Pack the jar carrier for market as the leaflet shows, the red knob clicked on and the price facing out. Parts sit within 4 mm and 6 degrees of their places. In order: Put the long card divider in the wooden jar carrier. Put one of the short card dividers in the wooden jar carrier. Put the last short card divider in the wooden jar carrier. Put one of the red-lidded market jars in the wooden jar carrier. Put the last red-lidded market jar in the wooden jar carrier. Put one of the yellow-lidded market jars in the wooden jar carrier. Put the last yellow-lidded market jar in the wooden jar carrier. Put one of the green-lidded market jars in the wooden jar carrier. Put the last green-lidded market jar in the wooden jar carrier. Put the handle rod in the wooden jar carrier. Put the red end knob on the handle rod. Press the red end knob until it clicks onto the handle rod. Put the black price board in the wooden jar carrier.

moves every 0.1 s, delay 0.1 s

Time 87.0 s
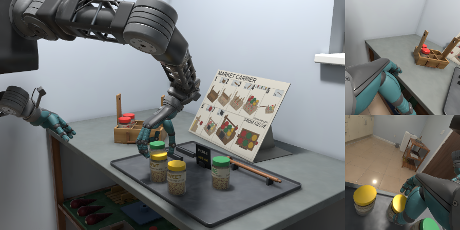C514 R490595509507598483406500465061t515509625i524585625m506585625r490540566e487503457 L410596556570572496510485402096t515512623i521394624m504394625r487393622e308577584

hold
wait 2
Rt500505500i500495500m500495500
hold
Ri500495500m500495500
Rt500504500i500495500m500495500
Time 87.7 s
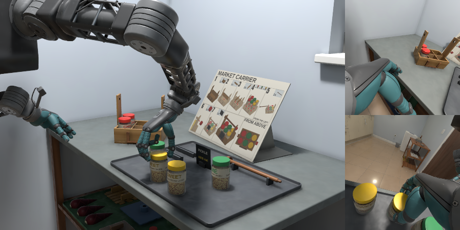C514 R490597509507598483406500465054t515512625i524581625m506581625r490540566e488504457 L410596556570572496510485402096t515512623i521394624m504394625r487393622e308577584

Rt500504500i500495500m500495500
Rt500504500i500495500m500495500
Rt500501500i500499500m500499500
Rt501508499i499497500m500497500r500500499
Rt501516497i499493499m500494498r500500497
Rt501521496i499490498m500491497
R500494500t501519496r500500497
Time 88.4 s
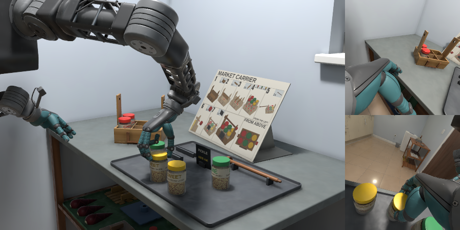C514 R490597509507598483406500465045t515517624i524576626m506577625r490540565e488504457 L410596556570572496510485402096t515512623i521394624m504394625r487393622e308577584

R500483500t501521496i499488498m500489498r500500497
R501468500
R501454500500501500500r500500497
R501446500
R500443500499501500500t502521496i498490498r500501497
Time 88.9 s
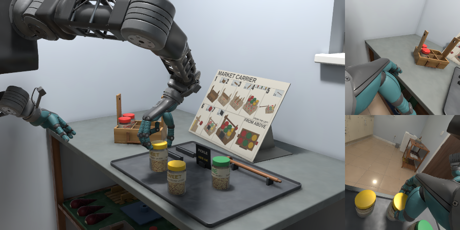C514 R490586509507598483406500465044t515517624i524575625m506576625r490540560e486499454 L410596556570572496510485402096t515512623i521394624m504394625r487393622e308577584

R499444507499502500500
R497447517500503500500
R494459531500503501500r500501499
R491475544500503501500
R490489554500503501500
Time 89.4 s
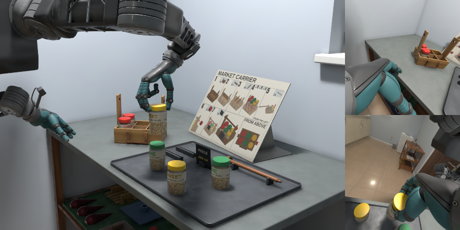C514 R489559515506598483405501469044t515517624i524575625m506576625r490541557e484495452 L410596556570572496510485402096t515512623i521394624m504394625r487393622e308577584

R489496557500503500500r500501499
R489499557500503500500e521525549
R489500557500503500500
R489499558501503500500
R489500557501503500500
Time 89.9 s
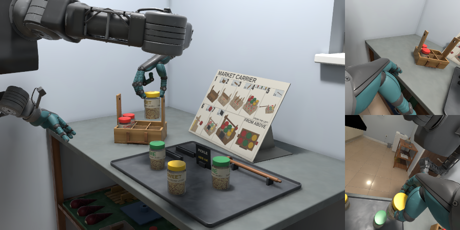C514 R483556543505598482404500473044t515517624i524575625m506576625r490543556e495508474 L410596556570572496510485402096t515512623i521394624m504394625r487393622e308577584

R489500557501503500500
R489500557500503500500
R489499557500503500500
R491499557501503500500e498501553
R495500557501503499500e496494552
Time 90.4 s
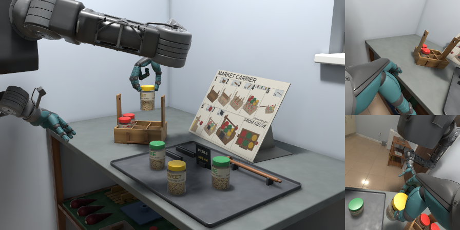C514 R477557571503598481402499479044t515517624i524575625m506576625r490543556e498517502 L410596556570572496511485402096t515512623i521394624m504394625r487393622e308577584

R501500558501503499500e492493554
R506500558501503500500e487497555
R511499557501503500500e483495555
R514505555501503500500e479493554
R515514552501503499500
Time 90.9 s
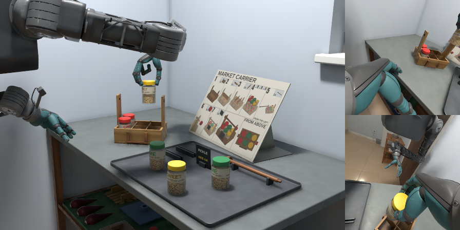C514 R478557600502598482401499484044t515517624i524575625m506576625r490543556e493515529 L410596556570572497511485402096t515512623i521394624m504394625r487393622e308577584

R512529540501503499500
R507543523501503499500
R504549508
R502544501
R501529500
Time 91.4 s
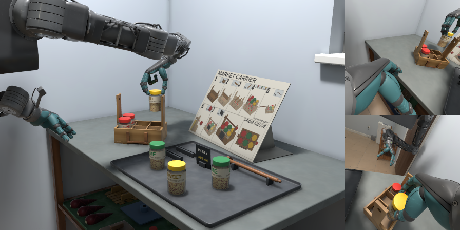C514 R482572617502598482401500489044t515517624i524575625m506576625r490543556e481517548 L410596556570572496510485402096t515512623i521394624m504394625r487393622e308577584

hold
R501503500
hold
R501499500500501500500
R500499500
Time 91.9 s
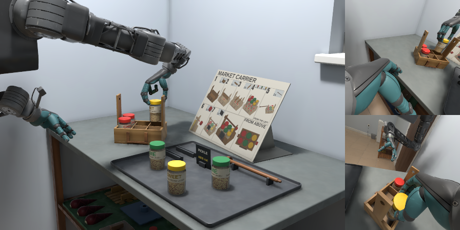C514 R483580617502598482401500489044t515517624i524575625m506576625r490543556e479520549 L410596556570572496510485402096t515512623i521394624m504394625r487393622e308577584

hold
hold
R501500499501500500500
R502500498
R503501497502500500500
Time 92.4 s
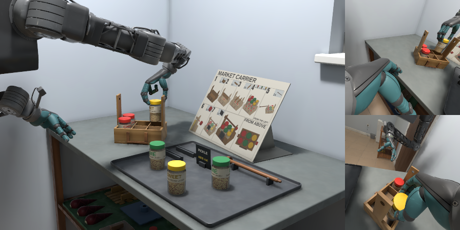C514 R483580617502598483401500489044t515517624i524575625m506576625r490543556e480520549 L410596556570572496510485402096t515512623i521394624m504394625r487393622e308577584

R503501497m500489497
R502503498
R501504499
R500505500
R500505500
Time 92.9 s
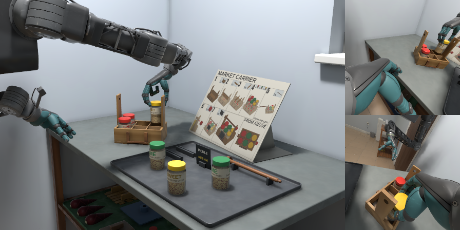C514 R484581616502599485401500489044t515517624i524575625m506576625r490543556e481521547 L410596556570572496510485402096t515512623i521394624m504394625r487393622e308577584

R500506500
R500505500
R500505500
R500505500
R500505500
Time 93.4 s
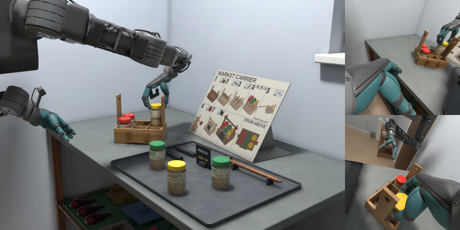C514 R484584616502599484401500489044t515517624i524575625m506576625r490543556e480522547 L410596556570572496510485402096t515512623i521394624m504394625r487393622e308577584

R500505501
R500505501
R500505501
R500505500
R500505500
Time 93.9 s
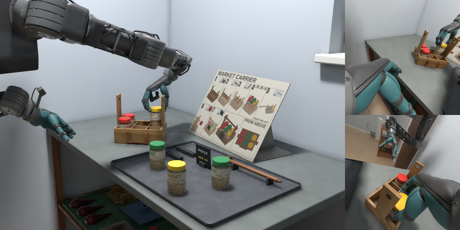C514 R484587616502599484401500489044t515517624i524575625m506576625r490543556e479523548 L410596556570572496510485402096t515512623i521394624m504394625r487393622e308577584

R500505500
R500505500
R500505500
R500505500
R500505500
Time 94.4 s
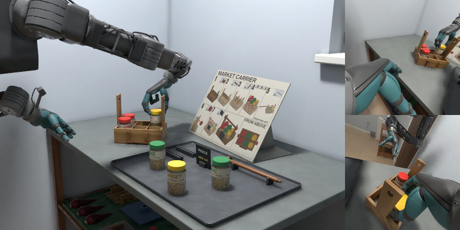C514 R484590616502599484401500489044t515517624i524575625m506576625r490543556e478525549 L410596556570572496510485402096t515512623i521394624m504394625r487393622e308577584

R500505500
R500505501
R500505501
R500505501
R500505500
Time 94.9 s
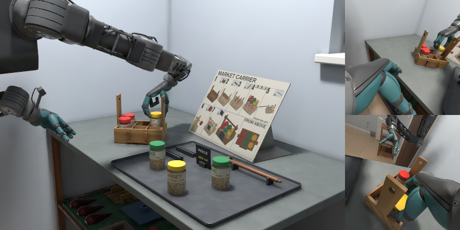C514 R484593616502599484401500489044t515517624i524575625m506576625r490543556e477526550 L410596556570572496510485402096t515512623i521394624m504394625r487393622e308577584

R501504500
R501505500
R500505500
R499505500
hold
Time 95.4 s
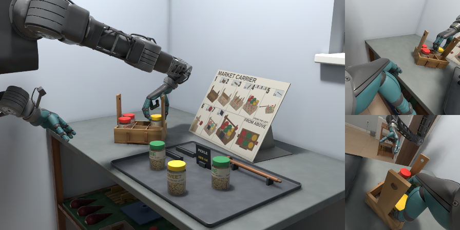C514 R484596616502599484401500490044t515517624i524575625m506576625r490543556e475526551 L410596556570572496510485402096t515512623i521394624m504394625r487393622e308577584

R500499500
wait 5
R500500500t500517497i500492499m499491497
Rt500506499i500497500m500496499
Rt500499500i500501500m500501500
Rt500497500i499503500m501503500
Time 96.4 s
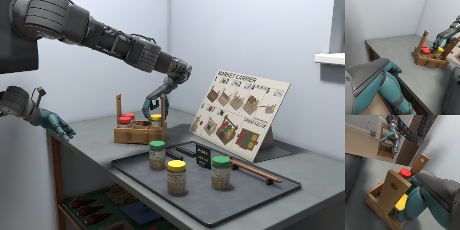C514 R484596616502599484401500489045t515516624i524576625m506576625r490543556e475526551 L410596556570572496510485402096t515512623i521394624m504394625r487393622e308577584

Rt500496500i499505500m500505500
Rt500495500i500506500m500506500r500498504
Rt500497500m500504500r500499505
Ri500502500r500500506
R500499500r500499506
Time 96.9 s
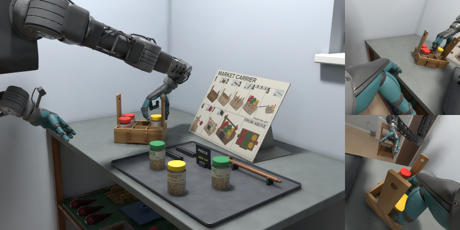C514 R484596616502599484401500489057t515510624i524583625m506583625r490541560e475526551 L410596556570572496510485402096t515512623i521394624m504394625r487393622e308577584

R500490500
R500478501501500499500r500499503
R500466503502498494500
R499460504502495488500
R497457506502493484500
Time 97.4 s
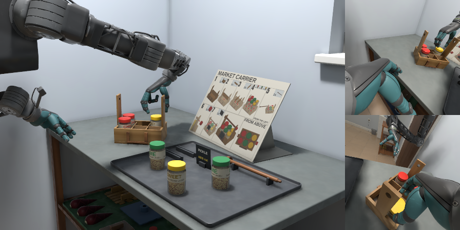C514 R484586616508599486401506488058t515510624i524583625m506583625r490540566e479524547 L411596556570572496510485402096t515512623i521394624m504394625r487393622e308577584

R497458506503492483500
R498458506503492482500e510475497
R499459505503492482500e508474499
R500461501503492483500e508477497
R502466493503491484500e511481488
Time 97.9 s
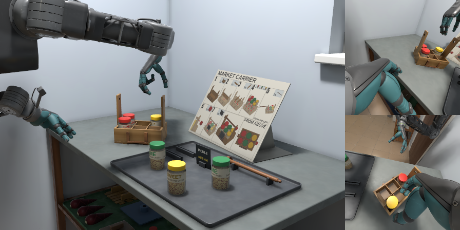C514 R484565620539592495410536476058t515510624i524583625m506583625r490540566e485513544 L411596556570572496510485402096t515512623i521394624m504394625r487393622e308577584

R506475477504488486500
R511484463505486489500
R515495451505485493500
R516502446505485495500
R517506444504486496500
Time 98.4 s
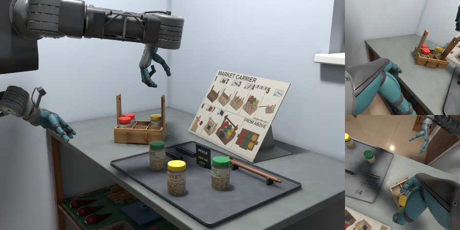C514 R489555605555582513426556461058t515510624i524583625m506583625r490540566e494507528 L410596556570572496510485402096t515512623i521394624m504394625r487393622e308577584

R516506444504486496500
R517506444504485496500
R517506444504485496500e500492430
R517507444502486497500e495488430
R516507445501487498500
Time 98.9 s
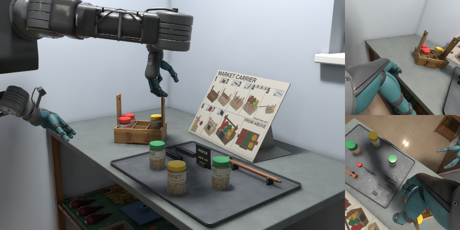C514 R498558577556576533443564449058t515510624i524583625m506583625r490540566e499507494 L410596556570572496510485402096t515512623i521394624m504394625r487393622e308577585

R515508445497489498500
R513507445493491499500
R511508445488493499500
R510508446485494500500
R509509447483495500500
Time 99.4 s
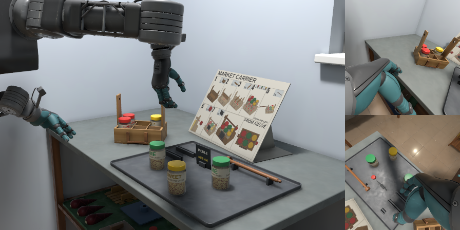C514 R505562550551578535454559434058t515510624i524583625m506583625r490540566e493501466 L410596556570572496510485402096t515512623i521394624m504394625r487393622e308577585

R509509447481496500500
R507510447481496500500
R505512448481495499500
R500516449481494497500
R496520451481494496500
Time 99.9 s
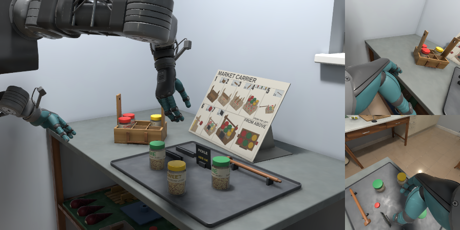C514 R508567522550586513461535415058t515510624i524583625m506583625r490540566e486499455 L411596556570572496510485402096t515512623i521394624m504394625r487393622e308577584

R491525454483493495500
R488528456484492494500
R485529458484491493500
R484529459484491493500
R486525466487493494500
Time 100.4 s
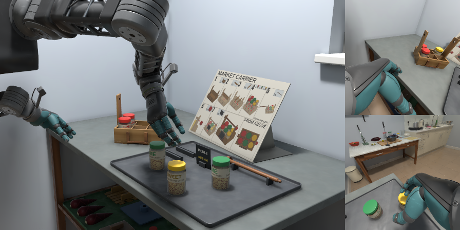C514 R503580498558581495476511403058t515510624i524583625m506583625r490540566e483497450 L410596556570572496510485402096t515512623i521394624m504394625r487393622e308577584

R489520473490495495500
R494511484494497497500
hold
hold
R500500501500500500500
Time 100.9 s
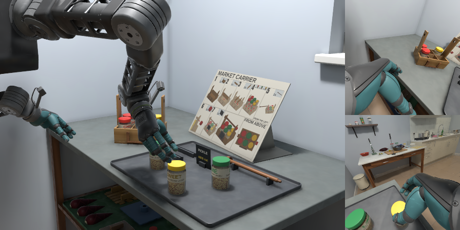C514 R499587489563577490484500401058t515510624i524583625m506583625r490540566e483499450 L410596556570572496510485402096t515512623i521394624m504394625r487393622e308577584

hold
hold
R503505500499500499500t500498500i500502500m500502500
R505510501498500499500
R506517501i500502500m500502500
R505521500
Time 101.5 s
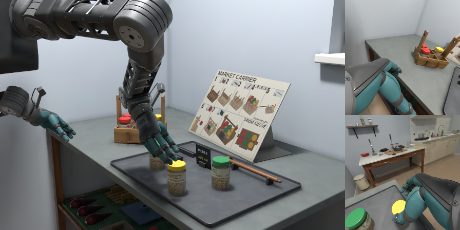C514 R500589489564576489484499401060t515509624i524584625m507584625r490540566e484501452 L410596556570572496510485402096t515512623i521394624m504394625r487393622e308577584

R504521499
R503517499
R502510500
hold
hold
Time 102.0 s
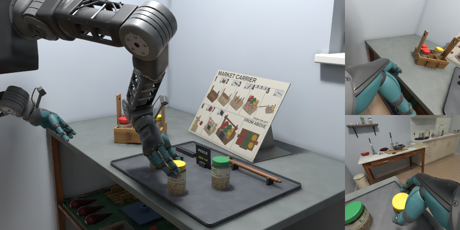C514 R502598489564576488484499401062t515508624i524585625m507585625r490540566e486506455 L410596556570572496510485402096t515512623i521394624m504394625r487393622e308577584

hold
Rt500505500i500495500m500495500
hold
Rt500505500i500495500m500495500
Rt500504500i500495500m500495500
Rt500504500i500495500m500495500
